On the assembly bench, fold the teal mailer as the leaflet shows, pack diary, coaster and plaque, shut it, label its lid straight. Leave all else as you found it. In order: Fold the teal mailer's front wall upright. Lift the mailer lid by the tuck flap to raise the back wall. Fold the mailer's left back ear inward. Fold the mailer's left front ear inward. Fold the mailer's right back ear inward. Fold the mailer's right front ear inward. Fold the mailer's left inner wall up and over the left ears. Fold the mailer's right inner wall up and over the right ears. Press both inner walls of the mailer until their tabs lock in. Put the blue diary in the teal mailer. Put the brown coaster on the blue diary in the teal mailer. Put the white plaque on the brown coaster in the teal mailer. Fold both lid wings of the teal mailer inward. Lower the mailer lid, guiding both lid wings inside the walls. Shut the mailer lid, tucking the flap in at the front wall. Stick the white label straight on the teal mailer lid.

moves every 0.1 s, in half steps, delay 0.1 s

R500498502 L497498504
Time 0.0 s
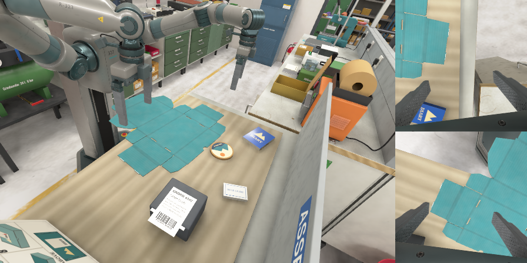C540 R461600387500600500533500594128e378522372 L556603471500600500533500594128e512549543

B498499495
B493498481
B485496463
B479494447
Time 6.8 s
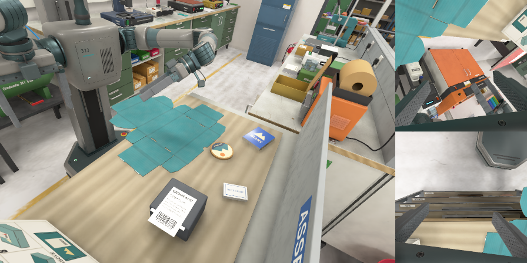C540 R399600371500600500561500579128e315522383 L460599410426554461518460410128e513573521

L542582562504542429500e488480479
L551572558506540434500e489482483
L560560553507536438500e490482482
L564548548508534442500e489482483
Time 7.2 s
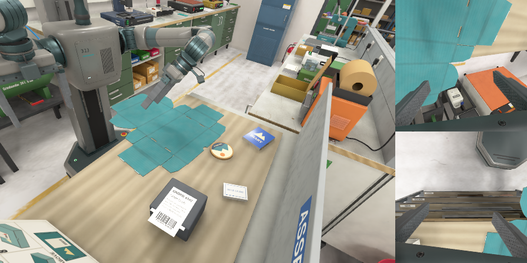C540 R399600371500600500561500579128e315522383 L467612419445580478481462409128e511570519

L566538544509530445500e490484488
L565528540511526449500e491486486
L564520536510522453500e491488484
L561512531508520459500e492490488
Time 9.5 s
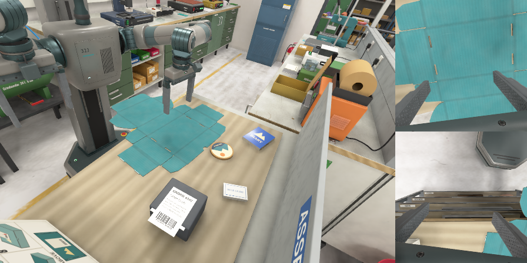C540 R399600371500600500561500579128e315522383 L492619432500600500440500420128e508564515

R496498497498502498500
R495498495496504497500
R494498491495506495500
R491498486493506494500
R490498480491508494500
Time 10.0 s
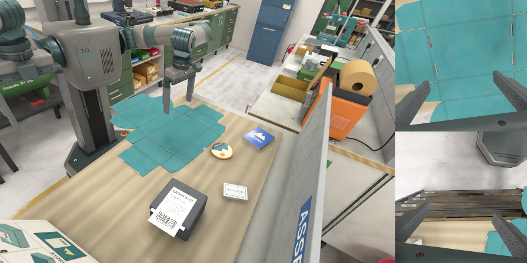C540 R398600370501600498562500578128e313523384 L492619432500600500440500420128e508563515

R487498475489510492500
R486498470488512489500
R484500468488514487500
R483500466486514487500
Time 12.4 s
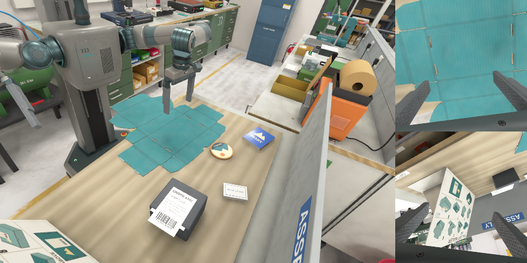C540 R402591333566550444575462554128e274569378 L492619432500600500440500420128e508564516

R534452462468500467500e511568476
R539450471468496467500e517570475
R544448483466494466500
R553446492466488466500
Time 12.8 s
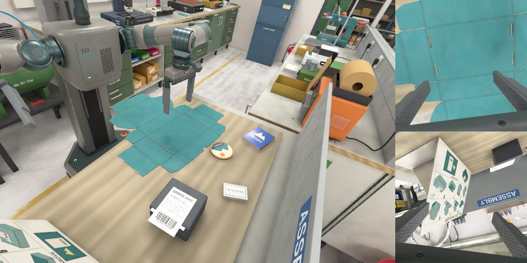C540 R407584326573527437568459561128e275579375 L492619432500600500440500420128e508564516

R567444502464482468500
R585446505461472470500e554590458
R605452507459464473500e571596451
R622462513455458479500e588590449
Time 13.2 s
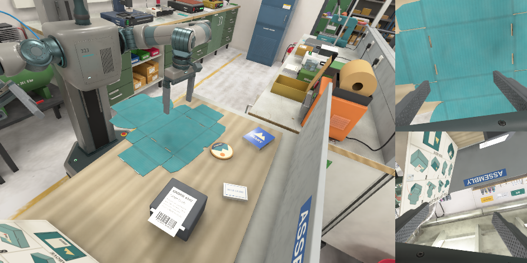C540 R417576325581502441555460574128e279590371 L492619432500600500440500420128e508564516

R634470524452454484500e605582448
R645478540449452489500e615566448
R649488557446450493500e627554451
R656498577439450498500
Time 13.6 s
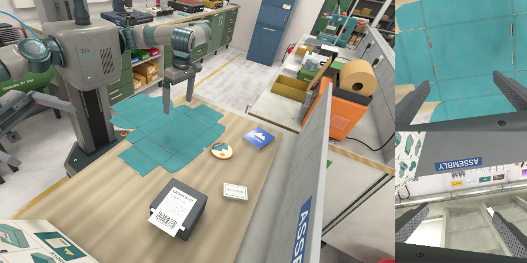C540 R437571327592481464531477592128e294604363 L492620432500600500440500420128e508564516

R659512590428452503500
R659524598411458506500
R654536597399466506500e657508471
R644546593393472502500e651502480
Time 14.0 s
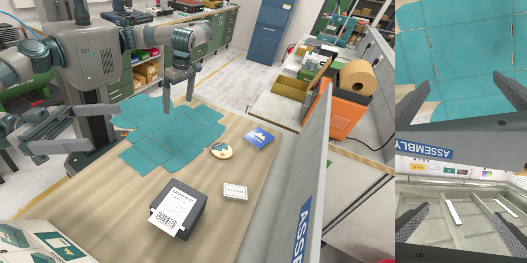C540 R462572339597475499505514599128e316609356 L492619432500600500440500420128e508564516

R633550589392476498500e643496489
R621554588391478496500e638494496
R614558589391476492500e636484502
R606562591394474490500e633480507
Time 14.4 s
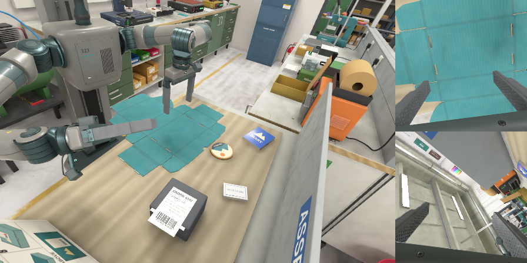C540 R485580353595482526492567574128e339609353 L492619432500600500440500420128e508563516

R599566592396472489500e632476513
R591568592396470489500e627468518
R582570588398466487500e626464524
R572570586400462488500e623460529
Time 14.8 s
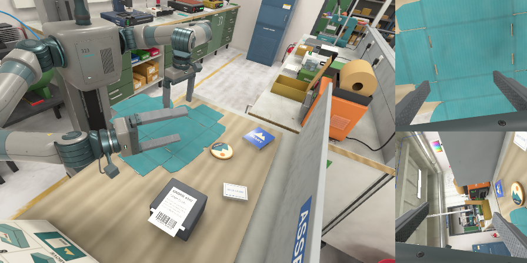C540 R501591367589498546490597523128e360606355 L492619432500600500440500420128e508563516

R563570580405460486500e616460534
R554568574407458487500e615456538
R545566567411456488500e606452542
R537562559415454488500e607452547
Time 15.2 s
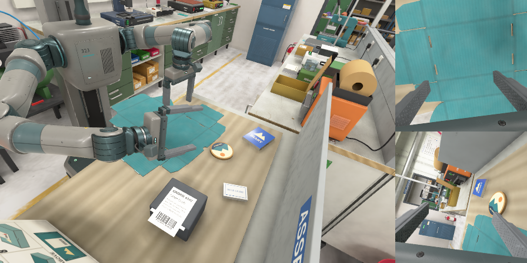C540 R512603380578521559498595468128e378600359 L492620432500600500440500420128e508563516

R528558553418452489500e602452550
R521552545422450490500e595456554
R515546538426450491500e591452555
R508540528430450492500
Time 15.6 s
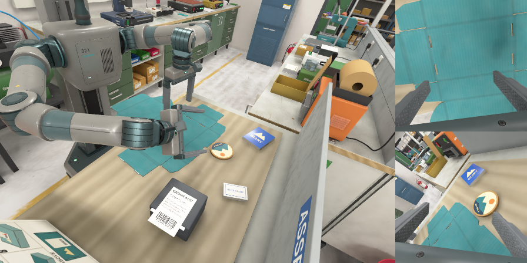C540 R518613388563545563518571432128e393592366 L492619432500600500440500420128e508563516

R504532521436452495500
R497526516439452498500
R493522513443452500500
R488514508444452503500
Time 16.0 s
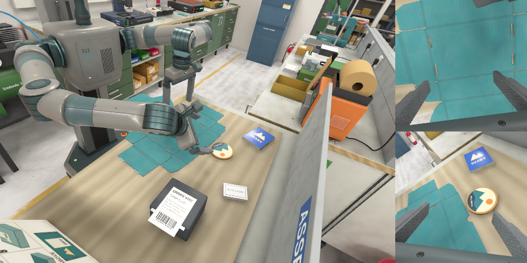C540 R519619392549565558541542419128e404585374 L492619432500600500440500420128e508563516

R483510505446454505500
R478504499449456510500
R473500494450458514500
R467494491454462517500
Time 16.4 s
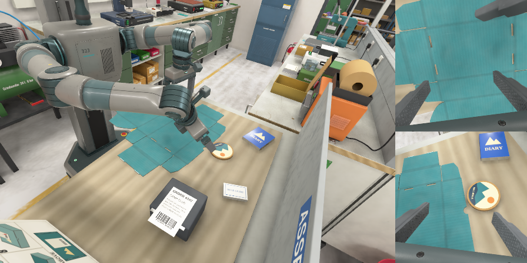C540 R517621392533582547561519423128e413577383 L492619432500600500440500420128e508563516

R464486488455468519500
R460482486459474522500
R460478484463480523500
R462476484465484521500
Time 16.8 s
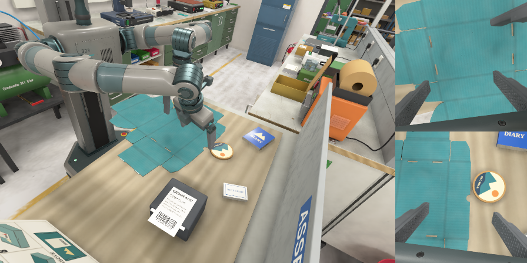C540 R513620390517594530574507433128e419570391 L492619432500600500440500420128e508563516

R464474484469488520500
R468474485472490519500
R470474486476494516500
R475478491481494514500
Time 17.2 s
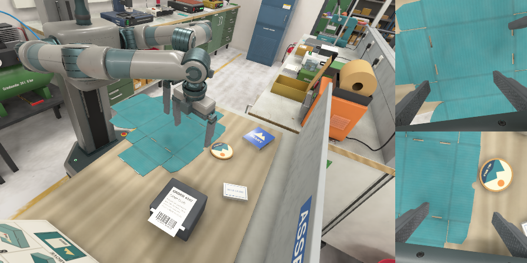C540 R508616387504599513579505438128e423565398 L492619432500600500440500420128e508563516

R479480494485496511500
R484486497490498508500
R488490498
hold
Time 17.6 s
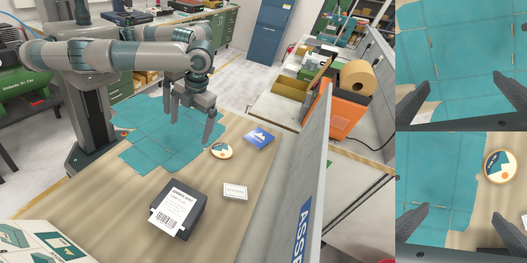C540 R505613386497600504580505440128e425562402 L492619432500600500440499420128e508563516

hold
hold
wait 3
R491498504
hold
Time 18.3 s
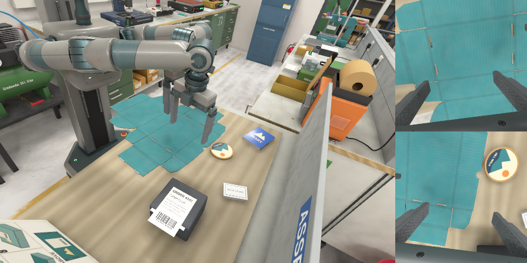C540 R504613385496600503580505440128e425562403 L492619432500600500440499420128e508563516

R489498504
hold
hold
hold
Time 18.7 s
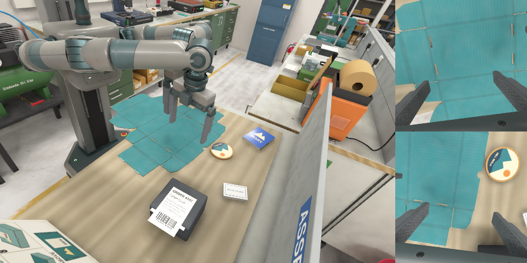C540 R503613385496600503580505440128e423561401 L492619432500600500440499420128e508563516

hold
R495516503498500500472 L496520501500500498482
R494538501 L496544501500502498500
R494564501 L496574501
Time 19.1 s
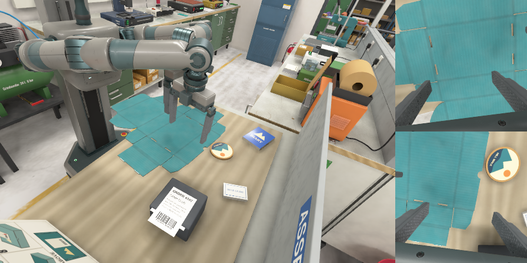C540 R503613386496600503580505440116e423561401 L492620432500600500440500420110e508564516

R492580500 L496590499
R492592500 L496590499
R492594500 L494580499500502500500
R492590500 L496562501
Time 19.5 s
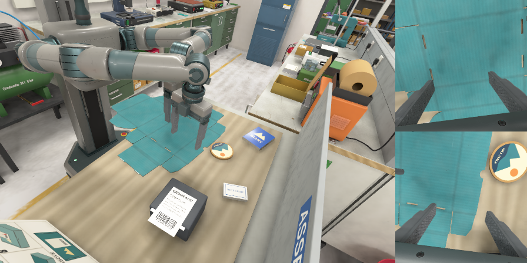C540 R503625385496600502580504440100e421566395 L492633432500600500439500420110e510570515

R491580502 L496550501
R493564503 L498540502
R495548503 L498536502
R496530501 L498530502
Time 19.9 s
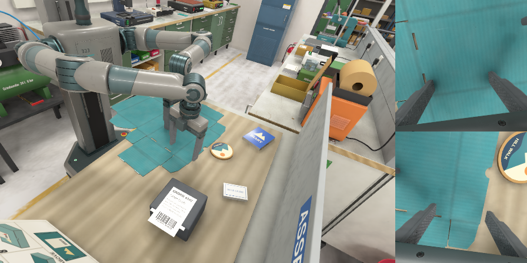C540 R502638385496600502580504440100e419572390 L491641432500600500439500421110e511575515

hold
hold
hold
R496506501 L498532502
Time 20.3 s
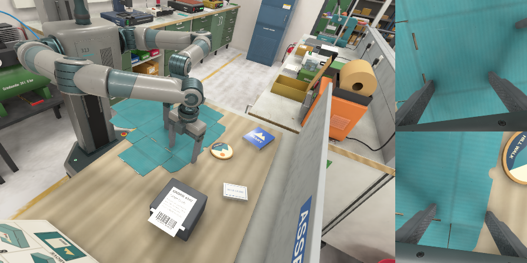C540 R502641386497600502580503440100e419574390 L491641432501600499439500421110e511576515

R493506505 L498534502
R488506508
R486504509
R488500510
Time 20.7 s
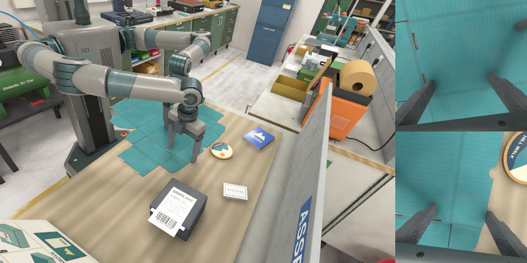C540 R501642386498600501580503440100e418574389 L491641432501600500439500421110e511576515

R488494510
R485480511
R485466513
R482454517
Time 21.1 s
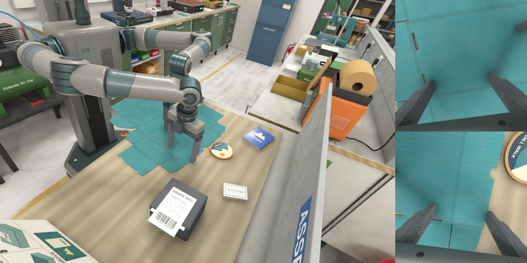C540 R501641386498600501580502439102e417573388 L491641432500600500438500421109e511576515

R480452518
R494468509
R515490489
R524528481
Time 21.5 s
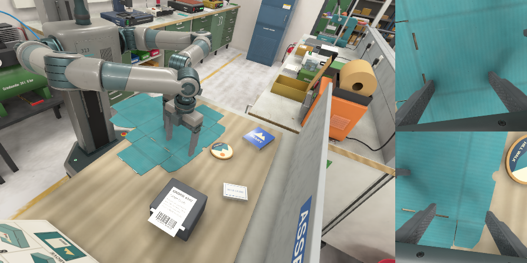C540 R498634388498600501580503440100e415569387 L491641432501600500438500422109e511576515

R522554482
R510550492
R496534501
R488512508
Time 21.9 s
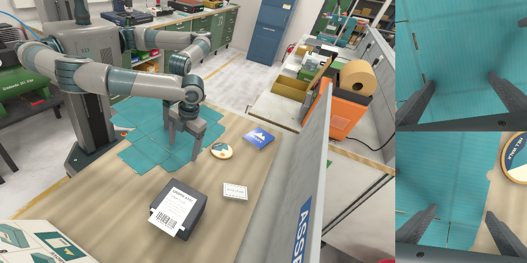C540 R501640386496600502580504440100e419574390 L491641432501600500438500422109e511576515

R483498511
R485484511
R485468511
R478454516
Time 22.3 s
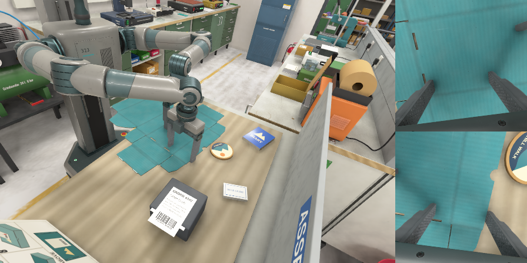C540 R500641387498600502580503440101e417573388 L491641432500600500438500422109e511576515

R471448523
R466450528504500503500
R466454526506500499500
R464468525509500496500 L500534500
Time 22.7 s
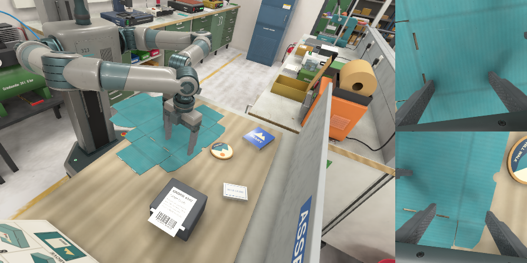C540 R497633389498600501580503439100e414568386 L491641432501600500438500422109e511576515

R461478529514500493500
R457486532517500489500
R454492533519500488500
R454496533519500488500
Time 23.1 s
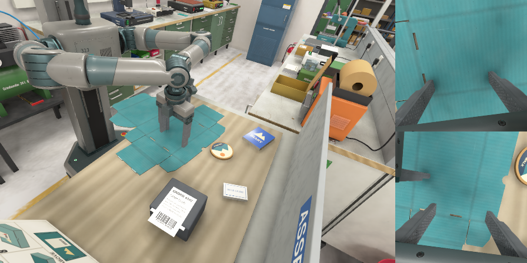C540 R491629394501600507580503440100e406566380 L491641432500600500438500422109e511576515

R457504532518500490500
R463512529516500491500
R466518526514500493500
R473520521
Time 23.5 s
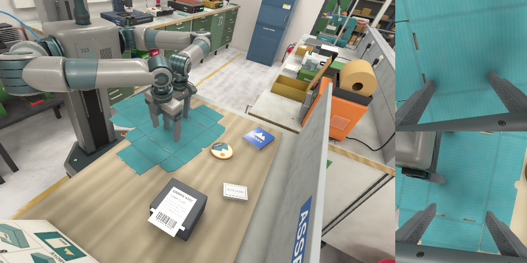C540 R484629399508598516580504440100e396568372 L491641432500600500438500422109e511576515

R478518516505500497500
R488514510
R495506503
R514482491500500502500
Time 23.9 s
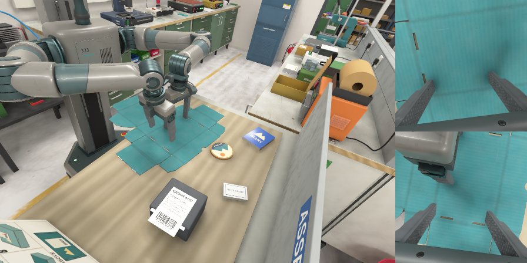C540 R480632402511597520580504440100e391570368 L491641432500600500438500422109e511576515

R533458478497500504500
R558444459495500505500
R566442448491500504500
R534440464489500504500
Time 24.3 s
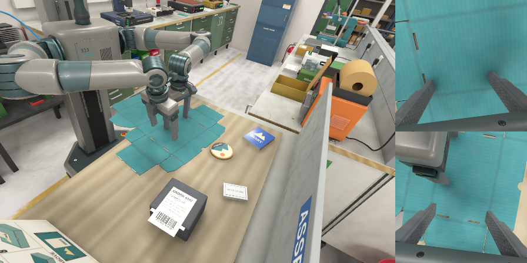C540 R484627399509598519580504440100e395568371 L491641432500600500438500422109e511576515

R486440491485500501500e491450512
R434454523488500500500e444450482
R401476545490502498500
R385500562
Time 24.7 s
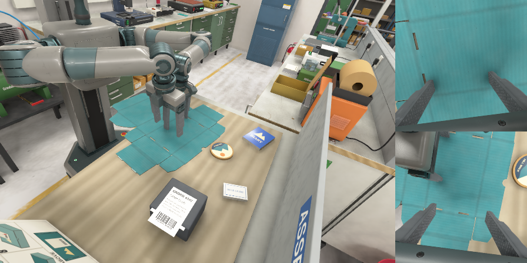C540 R485618396508599512580501440100e396561374 L491641432500600500438500422109e511576515

R377516571
R378522577
R379526583500500502500e434492474
R389528591497500504500e456486487
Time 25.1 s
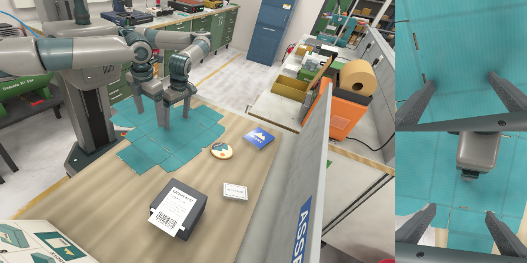C540 R466619406509599510579498439100e382558368 L491641432500600500438500422109e511576515

R397528601495500505500e478478499
R406530609493500507500e500474510
R409532612493500507500e516470520
R409532612491500506500
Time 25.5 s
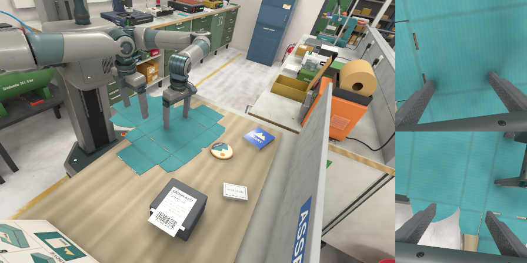C540 R450623422509599506579497439100e376555366 L491641432500600500438500422109e511576515

R409532612491500506500
R411532612491500506500
R416536609491500506500e565462552
R433550586e564478548
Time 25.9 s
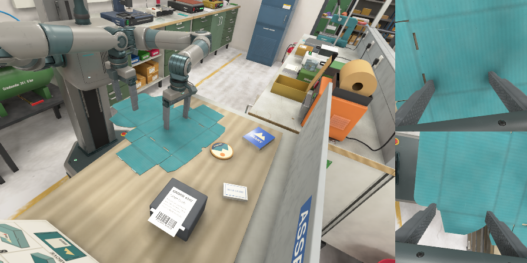C540 R435628439506600500579495439100e382549371 L491641432500600500438500422109e511576515

R453564560495500505500
R473570533
R487564516
R495544505
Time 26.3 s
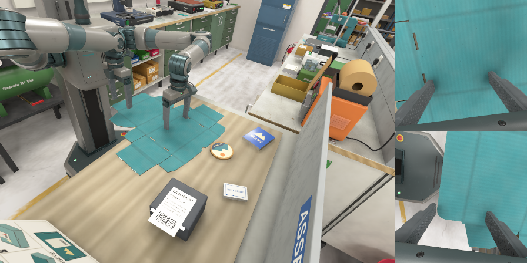C540 R426637451504600497579495439100e392547378 L491641432500600500438500422109e511576515

hold
hold
hold
hold
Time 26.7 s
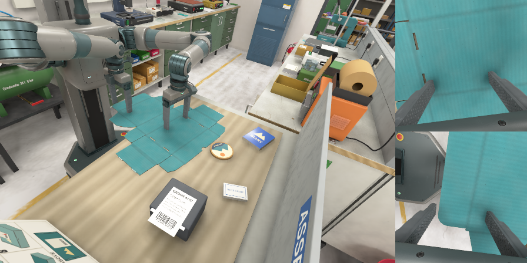C540 R426642452504600497579495439100e395550378 L491641432500600500438500422109e511576515

hold
hold
R505502497
R507504495
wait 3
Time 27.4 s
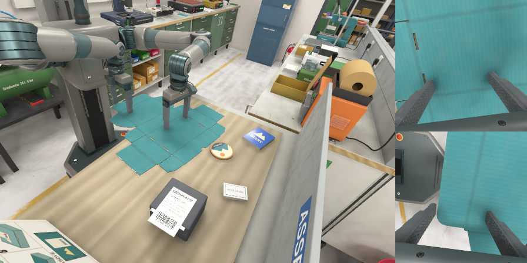C540 R426642451504600497579495439100e395551378 L491641432500600500438500422109e511576515

hold
R505472495
R511448486502500500500
R534440456505500497500
R554452425509500496500e430512455
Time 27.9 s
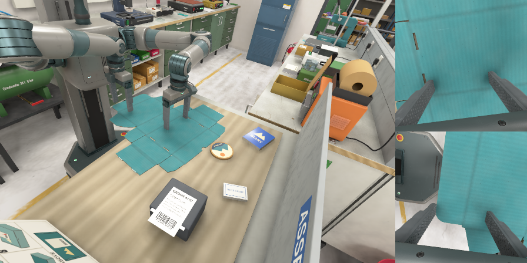C540 R427638450504600497579495439100e393549378 L491641432500600500438500422109e511576515

R574466397511502496500e426532444
R583474382513502497500e433542447
R588478379511502494500e444546454
R591480378511502494500e457544462
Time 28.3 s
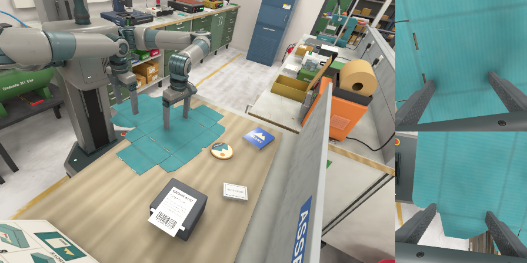C540 R439632435505600504579498439100e382552370 L491641432500600500438500422109e511576515

R592482380509504494500e475540474
R596484383509504496500e493534484
R604488393e521528498
R613494399e549522512
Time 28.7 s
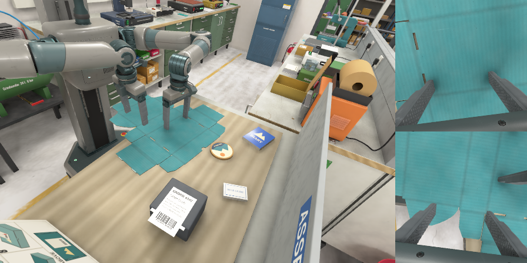C540 R453629416508599510578500437100e376559365 L491641432500600500438500422109e511576515

R621498407496500499500
R625502409494500501500
R628504414493500503500
R629508418493500505500
